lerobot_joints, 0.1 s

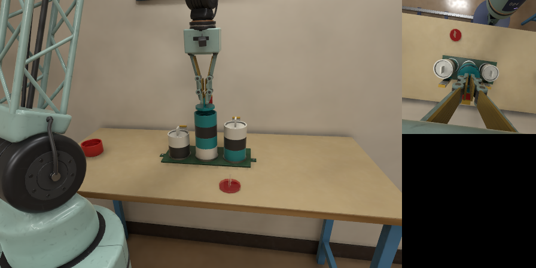R joints 35 18 115 0 47 -22, 535 -352 1040, 0 0 -100, 23 97 0, 5. Torso joints 33. Base. Camera -392 -301 1289, 92 -3 -39, -5 -100 -3
{"j1.pos": 34.9, "j2.pos": 17.8, "j3.pos": 115.3, "j4.pos": 0.0, "j5.pos": 46.9, "j6.pos": -21.7, "grip.pos": 3, "t1.pos": 33.3, "forward.pos": 0.0, "left.pos": 0.0, "turn_left.pos": 0.0}

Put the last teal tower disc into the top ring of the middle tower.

{"j1.pos": 34.8, "j2.pos": 18.2, "j3.pos": 115.4, "j4.pos": -0.1, "j5.pos": 46.5, "j6.pos": -21.5, "grip.pos": 0, "t1.pos": 33.3, "forward.pos": 0.0, "left.pos": 0.1, "turn_left.pos": 0.0}
